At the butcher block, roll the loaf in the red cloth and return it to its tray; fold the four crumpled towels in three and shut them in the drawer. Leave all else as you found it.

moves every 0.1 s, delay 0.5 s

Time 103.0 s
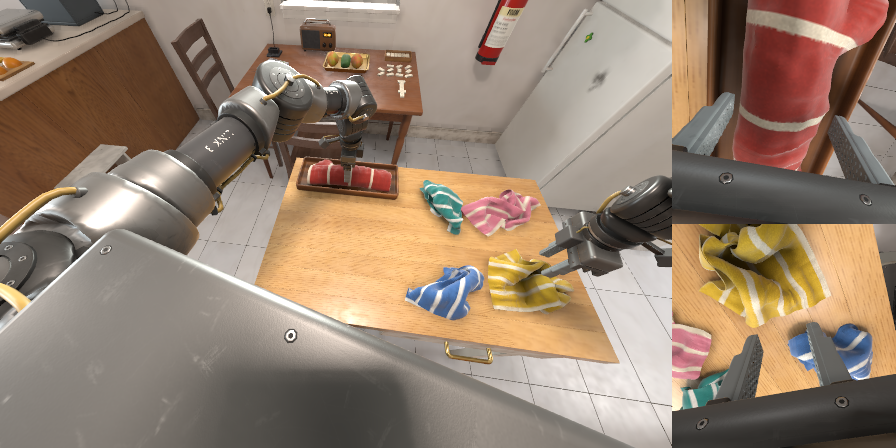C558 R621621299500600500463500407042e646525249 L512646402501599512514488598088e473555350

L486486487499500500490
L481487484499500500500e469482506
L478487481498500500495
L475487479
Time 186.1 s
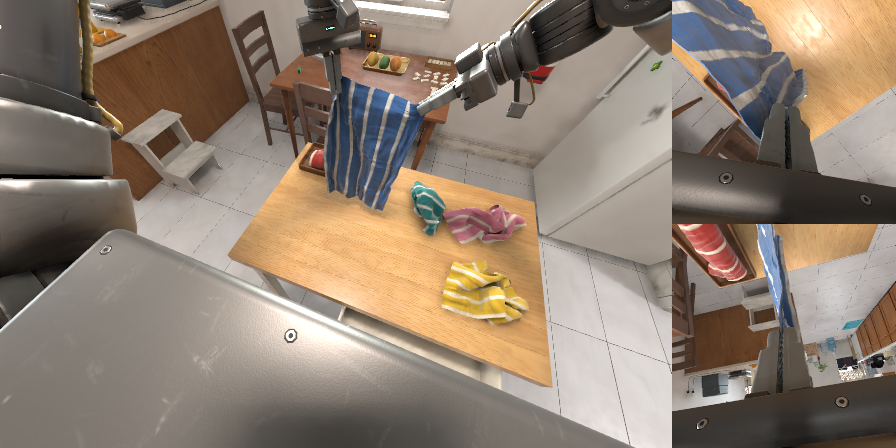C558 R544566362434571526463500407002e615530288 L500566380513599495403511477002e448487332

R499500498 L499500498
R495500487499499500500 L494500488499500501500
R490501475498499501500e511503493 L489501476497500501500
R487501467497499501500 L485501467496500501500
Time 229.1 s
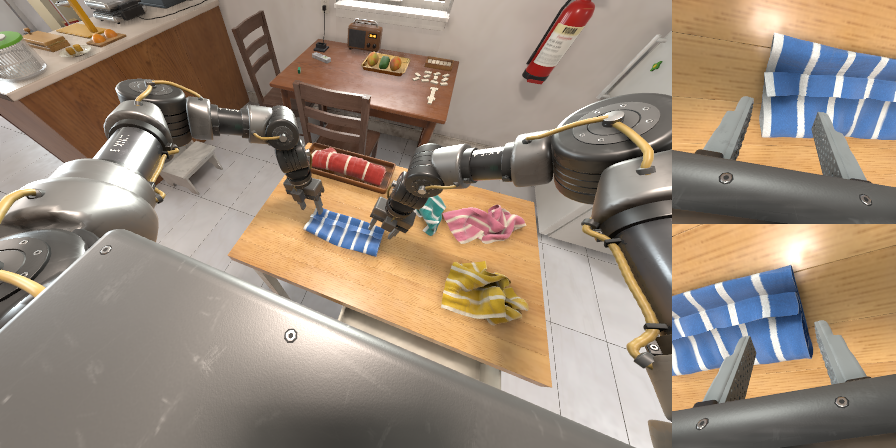C558 R535654339484598506591517461057e584546304 L480654361516598493590483461056e416562351

hold
R499500499
hold
hold
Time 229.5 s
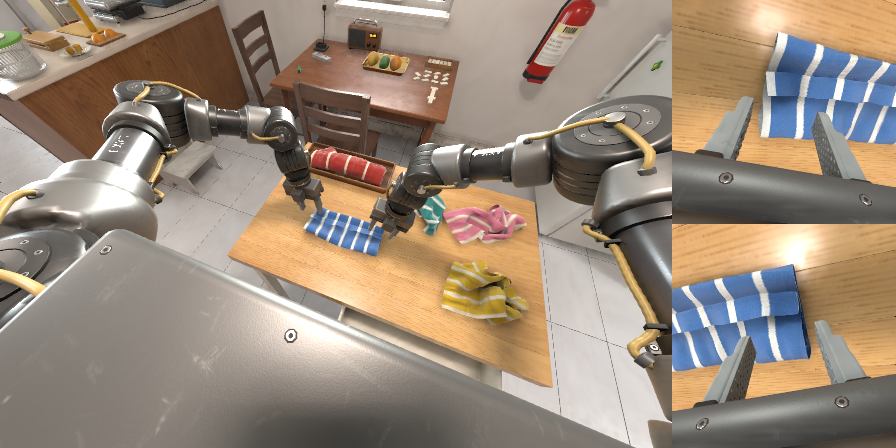C558 R535653339484599506591517463057e584546304 L480653361516598493591482463056e414562351

hold
R498501501499507500494 L502501498502507501494
R497502502498514500488 L503502498503514501488
R496503502497519499500 L504502497503519501500e512496504
R497503502497520499487 L504502498503519501494e509494503
R495502502497520499500 L505502497503520501500
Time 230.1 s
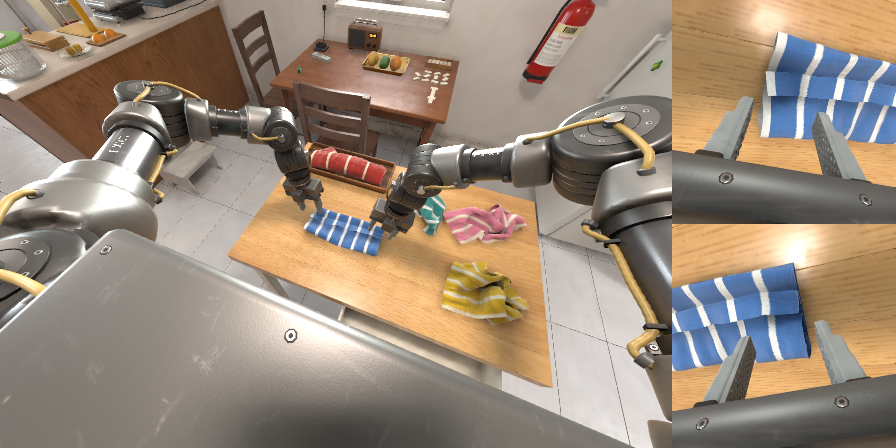C558 R535653339484599506591517463057e584546304 L480653361516598493591482463056e415562351

R495503501497519499494 L504503497503520501494
R496503501497519499500 L504503498503520501500
R497503502497519499494 L503503498503519501494
R497503502497520499500e490506503 L503503498503519501500
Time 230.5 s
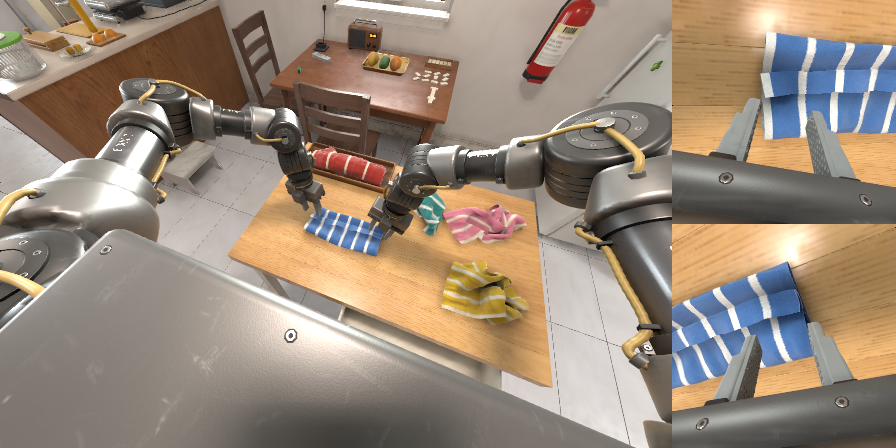C558 R534654339486599506583515447039e583548304 L481654360514599493583485447038e417562351

R496504501497520499494 L504503498504519501494
R496503501497519499500 L504504498504519501500
R496504501497519499497 L503504497503520501497
R497504501497519498500 L503504497502520501500
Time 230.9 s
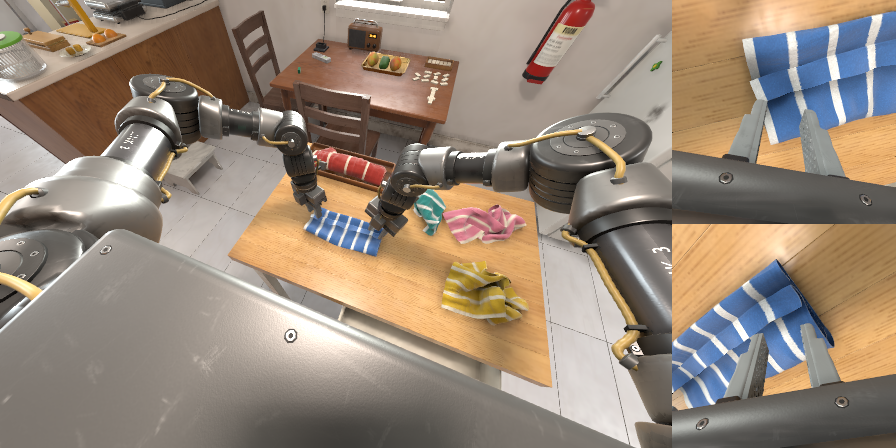C558 R532656340489599505567512427026e581552305 L483656359511599494567488426026e421561353

R496504501498520498496 L503504498502519501496
R496503502499520498500 L503504498502519502500
R496504502499519498497 L503504498502519502497
R496505502499519499500 L504504497501520502500
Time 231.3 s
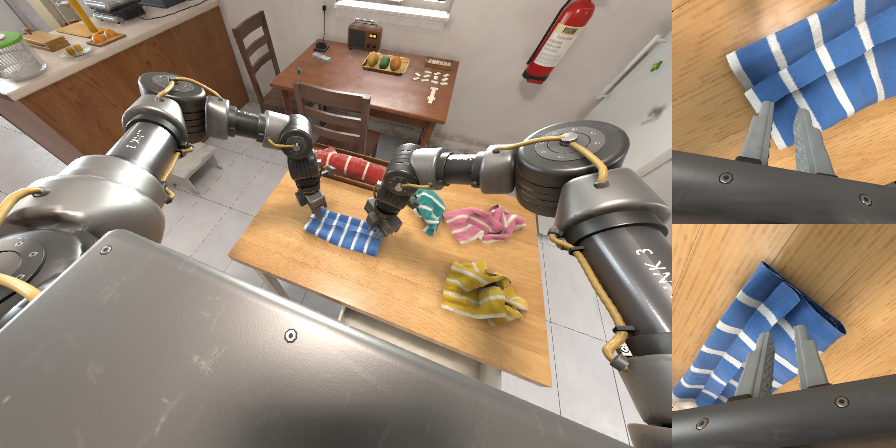C558 R531657341491600504543507410017e577555305 L484657358508600496543493410017e425560353

R496505502499519499500 L504504498501519501500
R497505502498519498500 L503504498501519501500
R497505501498519498497 L503505498502519501497
R497505501498520498500 L502505498502520502500
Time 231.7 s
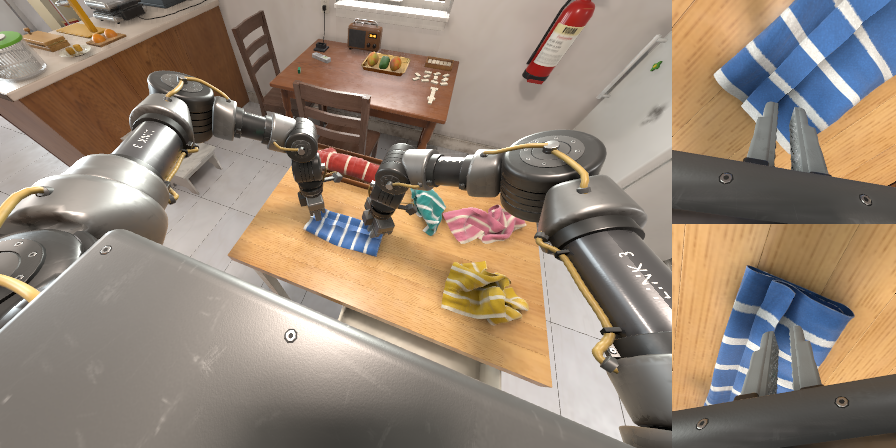C558 R529659341494600503521504402010e574558306 L485659358506600497521496402010e428560354

R497505500499520499495 L502505498502520502495
R499506500499519498500 L502505499502520502500e510497501
R500505500499518498500 L501506499501518501500e509497501
R499507500499512499500 L500507500501512501500
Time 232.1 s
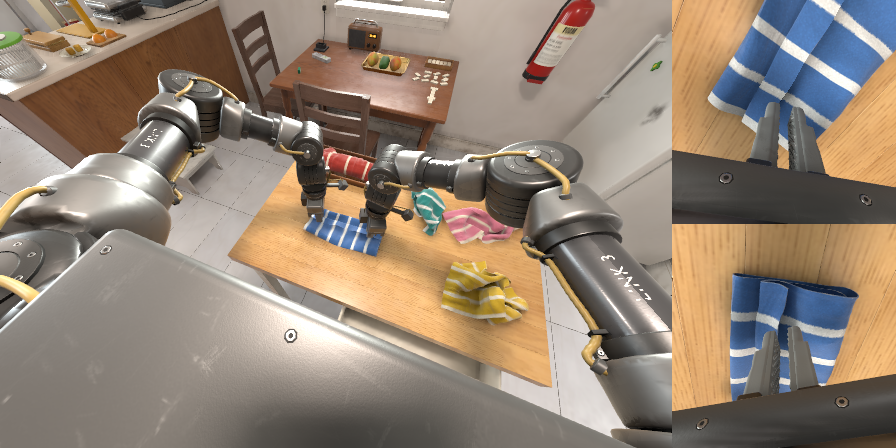C558 R528661342497600502496502400004e571562306 L486660357503600497496498400004e431560354

R499508500 L499508500
R500509500 L500509500
R501509500 L500509500
R500508500 L501508500
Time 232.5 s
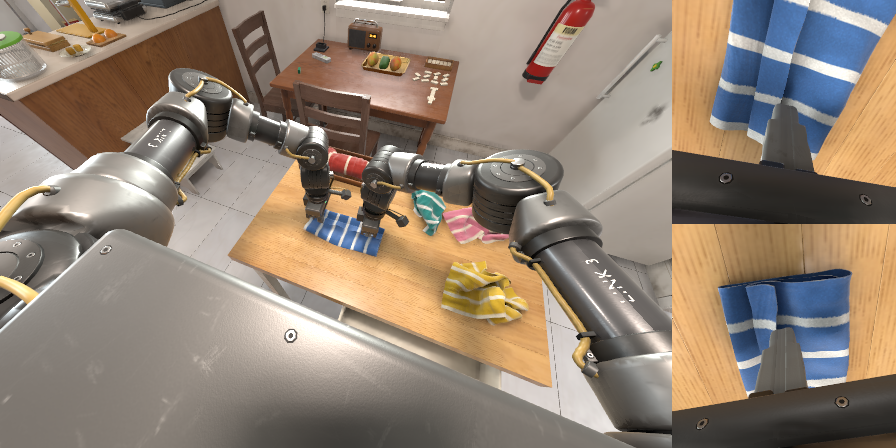C558 R527663342500600500467500405000e566566305 L487663356500600500467500406000e436560355

R500506500 L500505500
L500503499
hold
hold
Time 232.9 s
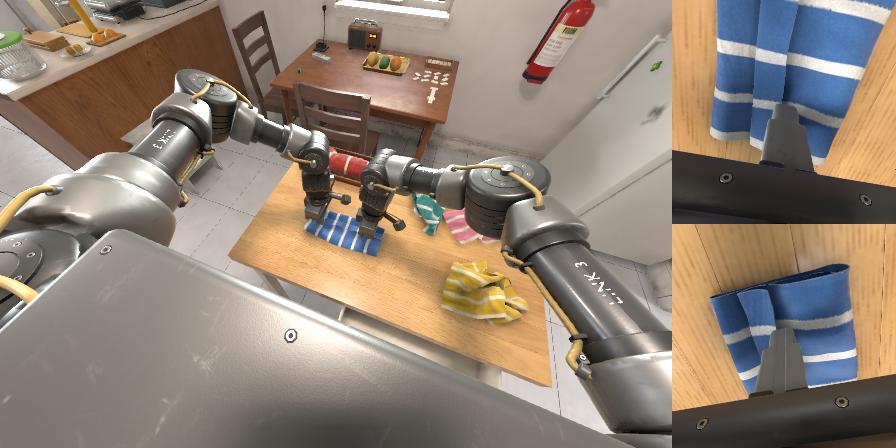C558 R527666342500600500463500407000e565569305 L487666356500600500462500407000e438561355

L500500500
hold
hold
R500501500 L500501500
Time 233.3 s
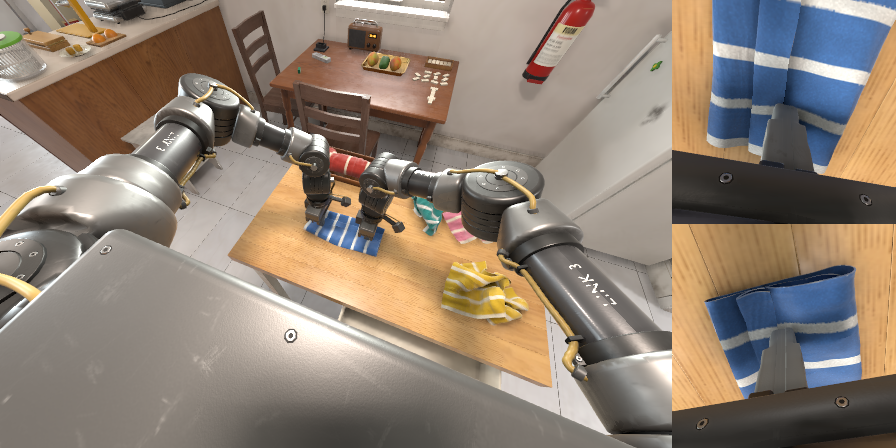C558 R527668342500600500463500407000e564570304 L487668356500600500462500407000e438562354

R500502500500500500510 L500502500500500500510
R501502501500500500509 L500502501500500500509
R501501503500500500514 L501501503500500500514
R502501504 L502500504
R502501504500500500513 L502500505500500500511
R502501504 L502500505
R502500505500500500507 L502500505500500500508
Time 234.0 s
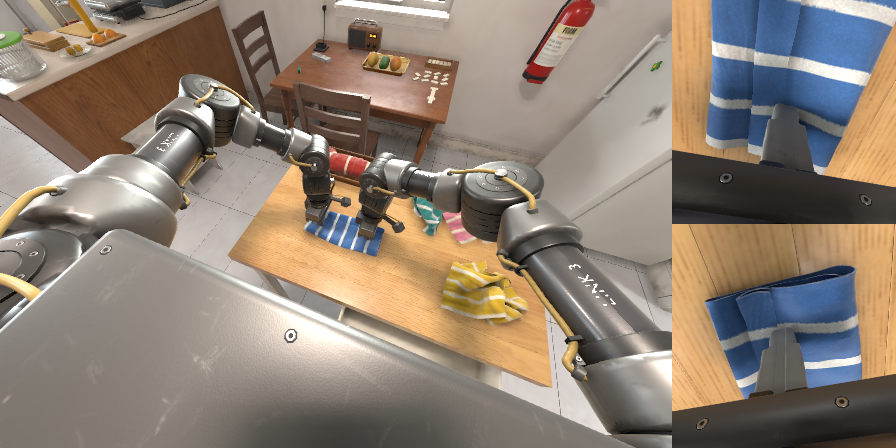C558 R527668343500600500463500407000e564570304 L487668356500600500462500407000e438563354

R502500505 L502500504
R502501504500500500507 L502500504500500500507
R502501504 L502500504
R502501504500500500508 L502500504500500500507
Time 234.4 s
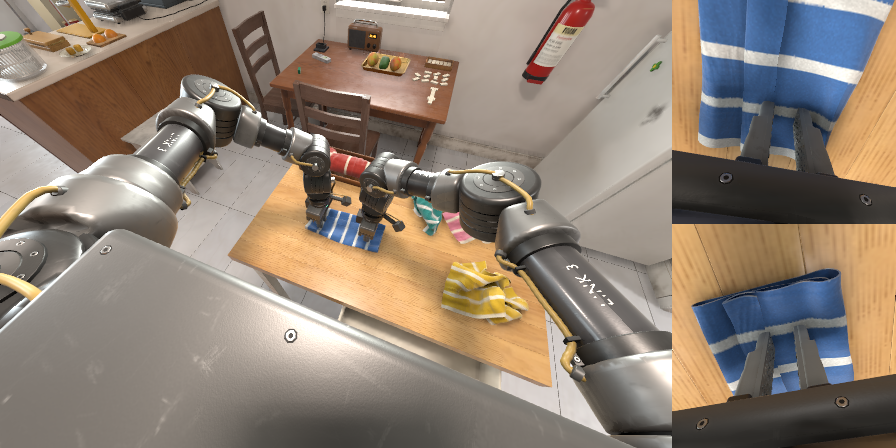C558 R527668344500600500463500407021e564570304 L488668358500600500463500407021e439563355

R502501505 L502501504
R502501505500500500507 L502501504500500500507
R502501505 L502500505
R502501504500500500507 L501500505500500500507
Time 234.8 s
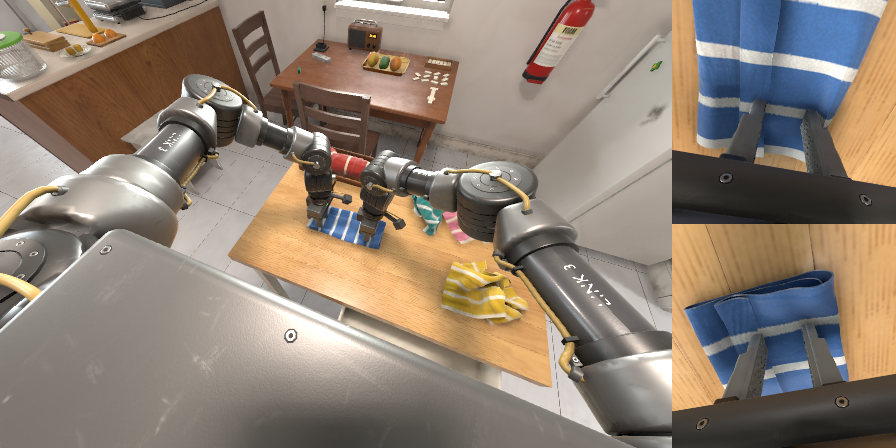C558 R528668345500600500463500407035e563570304 L488668359500600500463500407035e439563355

R502501504 L502500505
R501501504 L502501504
R501501503
L500500501
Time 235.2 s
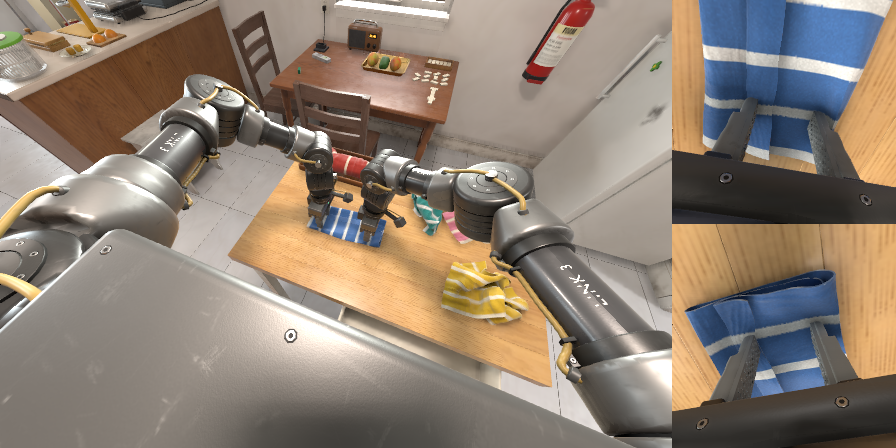C558 R529668347500600500463500407049e561570304 L489668361500600500463500407049e440563355

hold
hold
hold
R500495500500500500497 L500494500500500500497
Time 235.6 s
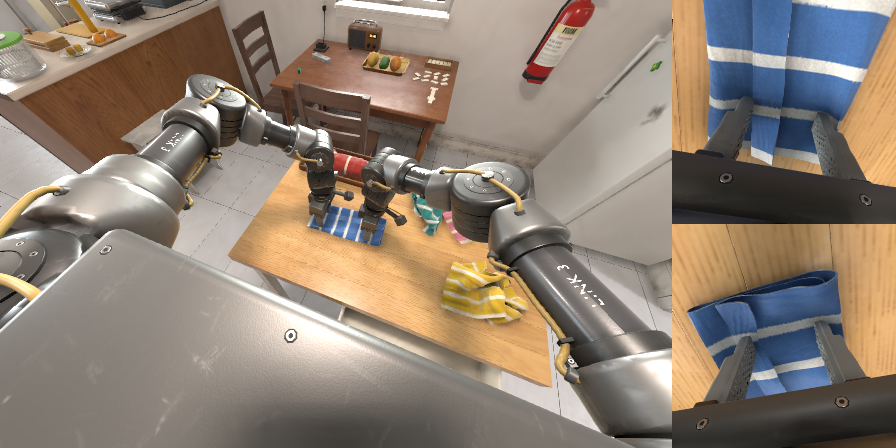C558 R529668349500600500463500407056e560570304 L490668363500600500463500407056e441563355

R500489500 L500488500500500500505
R500485500500500500496e506486503 L500484500
R500485500 L500485500
R500488500 L501488500
R501491500500500500488 L500492500500500500489
R502494499 L499495500
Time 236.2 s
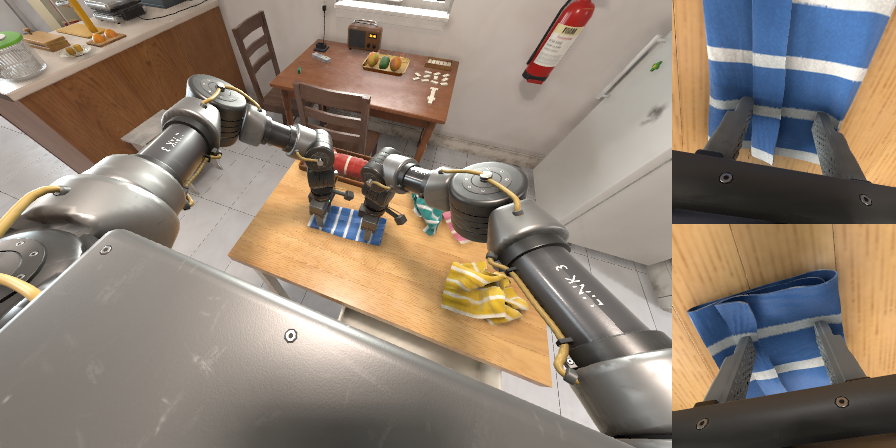C558 R529668349500600500463500407056e560570304 L490668363500600500463500407056e441562355

R503496498500500500490 L497496501500500500490
R506498497 L495497500
R508498496500501500490 L492498501500500500490
R511498495 L489499501
